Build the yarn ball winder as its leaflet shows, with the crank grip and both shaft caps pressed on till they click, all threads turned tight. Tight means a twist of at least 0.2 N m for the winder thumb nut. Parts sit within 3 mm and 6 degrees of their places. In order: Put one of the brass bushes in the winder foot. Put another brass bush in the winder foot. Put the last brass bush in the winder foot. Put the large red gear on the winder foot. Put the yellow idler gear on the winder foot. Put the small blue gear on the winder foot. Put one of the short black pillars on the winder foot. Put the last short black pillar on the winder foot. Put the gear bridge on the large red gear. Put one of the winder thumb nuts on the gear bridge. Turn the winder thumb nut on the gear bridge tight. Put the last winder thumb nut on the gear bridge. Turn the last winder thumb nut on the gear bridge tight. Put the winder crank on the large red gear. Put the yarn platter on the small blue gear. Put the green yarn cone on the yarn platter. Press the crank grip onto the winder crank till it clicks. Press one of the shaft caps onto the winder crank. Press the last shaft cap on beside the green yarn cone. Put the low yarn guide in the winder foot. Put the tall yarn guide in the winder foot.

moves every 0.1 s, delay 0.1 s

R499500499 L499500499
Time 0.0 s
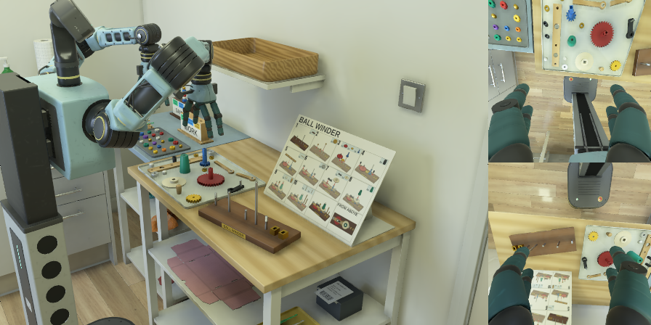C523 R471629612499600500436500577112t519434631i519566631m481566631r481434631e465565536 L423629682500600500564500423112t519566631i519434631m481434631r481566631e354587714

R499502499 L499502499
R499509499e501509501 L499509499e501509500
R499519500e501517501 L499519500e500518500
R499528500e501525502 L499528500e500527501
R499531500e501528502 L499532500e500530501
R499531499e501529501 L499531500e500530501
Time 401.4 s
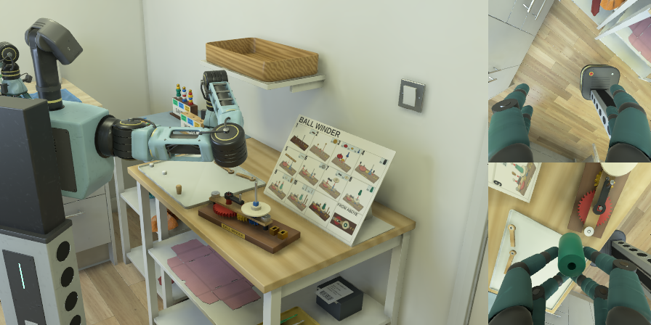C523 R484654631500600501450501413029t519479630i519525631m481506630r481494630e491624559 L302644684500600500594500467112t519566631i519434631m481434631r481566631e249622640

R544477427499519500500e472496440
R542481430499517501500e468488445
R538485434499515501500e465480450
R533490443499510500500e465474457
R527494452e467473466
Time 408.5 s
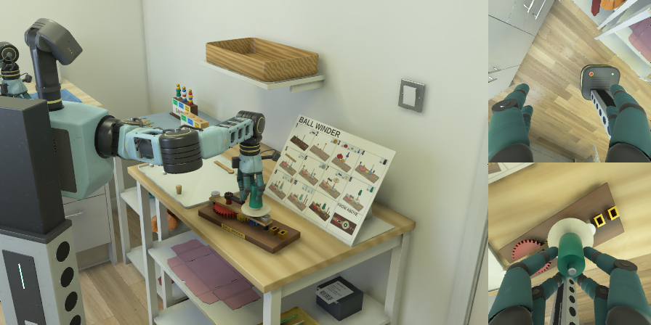C523 R507674590500600500529500404032t519477631i519526630m481507630r481493630e466614526 L302644684500600500594500467112t519566631i519434631m481434631r481566631e249622640

Rt500489500i500510500m500520500r500481500
Rt500494501i500508501m500519501r500481501
Rt500499500i500502500
R499498499i500496500m500507500r500492500
R499490499i500494500
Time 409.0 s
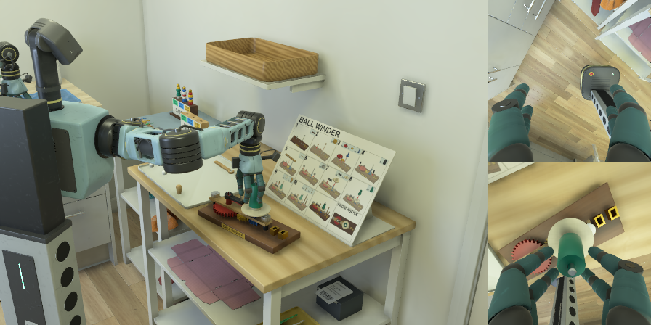C523 R507674590500600500529500404047t519470631i519534631m481526631r481474631e467614526 L302644684500600500594500467112t519566631i519434631m481434631r481566631e249622640

R499481499m500502500
R500471499
R499466500
R496468501
R491472503
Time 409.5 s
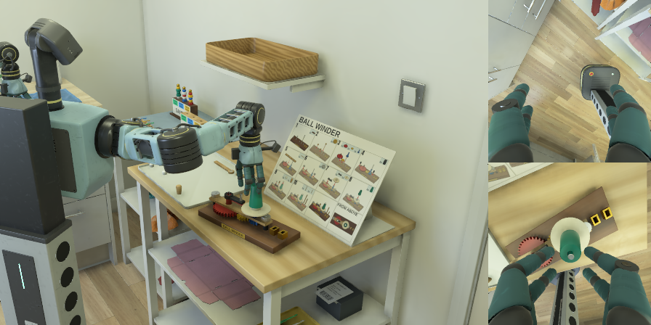C523 R507666590500600500529500404041t519471631i519528631m481528631r481471631e466613526 L302644684500600500594500467112t519566631i519434631m481434631r481566631e249622640

R485478505e501501501
R478483510e501502500
R465486518500499500500e504502503
R453490529500495500500e509501507
R443500541500485501500e520504516
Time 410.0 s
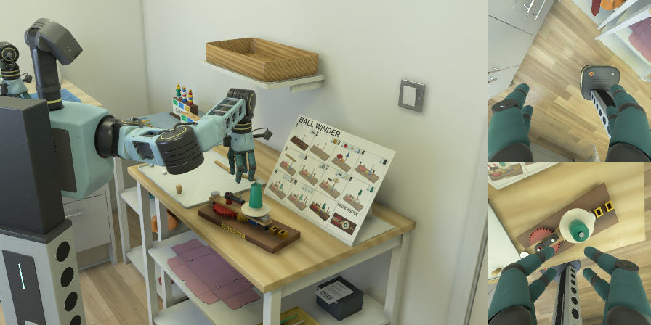C523 R499658594500600500529500404041t519471631i519528631m481528631r481471631e466613526 L302644684500600500594500467112t519566631i519434631m481434631r481566631e249622640

R439512551500474501500
R439524557500464501500
R441531561501459501500
R441535562501457501500
R440536562501457501500
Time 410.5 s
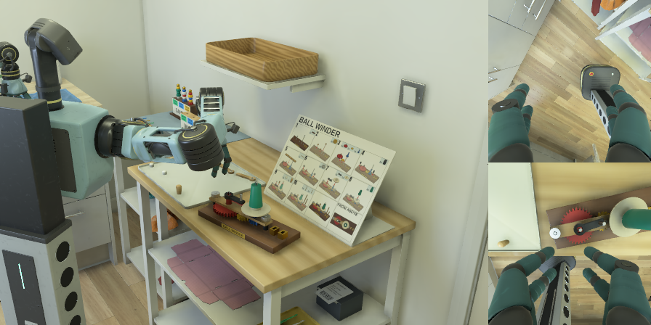C523 R477664613501600499562498421041t519471631i519528631m481528631r481471631e477615536 L302644684500600500594500467112t519566631i519434631m481434631r481566631e249622640

R439537561501457501500
R440538561502457501500
R443539558502459501500
R448539553502462501500e508546585
R456538544501469501500
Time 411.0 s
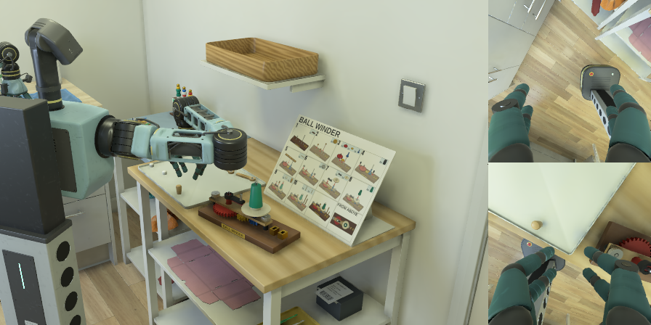C523 R456678636501600499594499465041t519471631i519528631m481528631r481471631e493629567 L302644685500600500594500467112t519566631i519434631m481434631r481566631e249622640

R466536534501477501500
R477532522501485500500
R486526513
R493517506
R497509502
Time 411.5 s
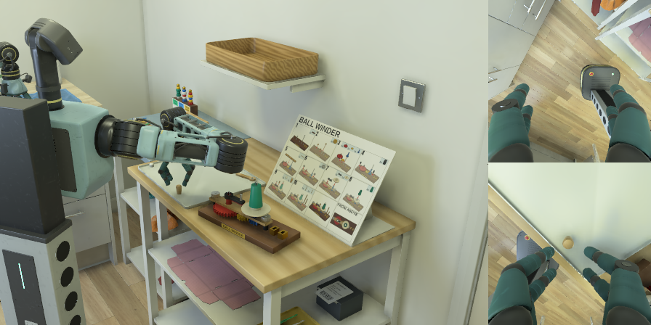C523 R445690647501600499599499490041t519471631i519528631m481528631r481471631e492641587 L302645685500600500594500467112t519566631i519434631m481434631r481566631e249622640

hold
hold
hold
hold
R501508499501500501500t500504500i500495500m500495500r500505500
R502515498
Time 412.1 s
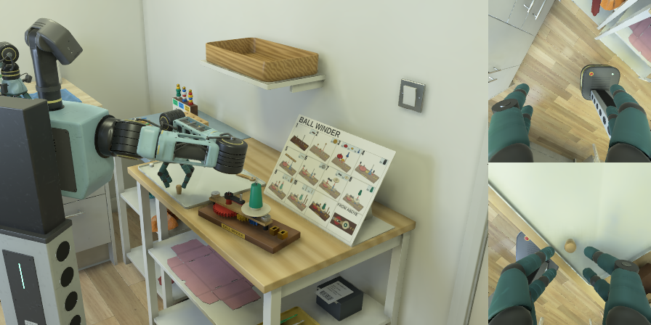C523 R445692647500600500600500490041t519471631i519528631m481528631r481471631e492642588 L302645685500600500594500467112t519566631i519434631m481434631r481566631e249622640

R502519498t500504500m500495500r500505500
R501517498t499500500i500499500m500499500r500501500
Rt500507498i500489497m500489497r500511497
R500506499t500503500i500498500m500499500r500502500
Rt500507499i500489497m500488497r500512497
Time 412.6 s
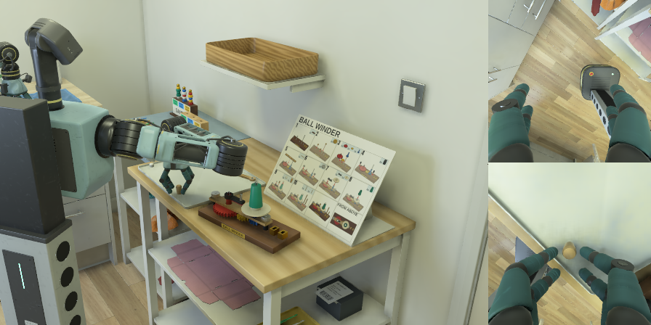C523 R445698647500600500600500490023t519479630i519519630m481519630r481481630e492643586 L302644685500600500594500467112t519566631i519434631m481434631r481566631e249622640

Rt500499501i500503501m500503501r500497501
Rm500504501
hold
Rt500504501i500498501m500497501r500503501
Rm500496501r500504501
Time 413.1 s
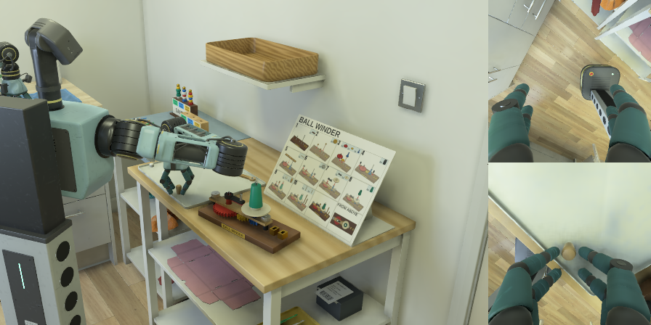C523 R445698647500600500600500490026t519478631i519521631m481521631r481479631e492643586 L302644685500600500594500467112t519566631i519434631m481434631r481566631e249622640

Rt500505500m500495500
Rt500506500i500496500m500495500r500505500
Rt500506500i500495500m500494500r500506500
Rt500501500i500499500r500506500
Rm500495500r500505500
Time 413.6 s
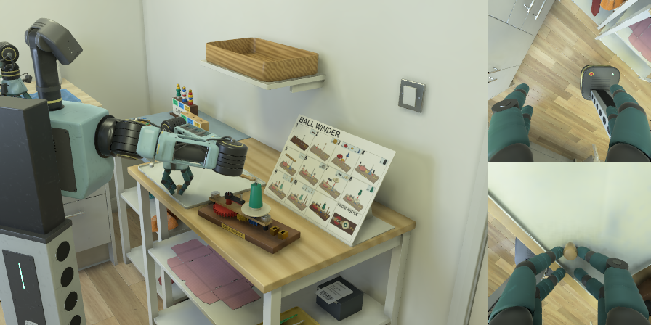C523 R445698647500600500600500490016t519485632i519518632m481513631r481487631e492643586 L302644685500600500594500467112t519566631i519434631m481434631r481566631e249622640

Rt500499499i500500499m500494500r500506500
Rr500506500
Rm500494500r500506500
Rt500504499i500494499m500496498r500503498
Rt500507498i500490497m500493496r500506496
hold
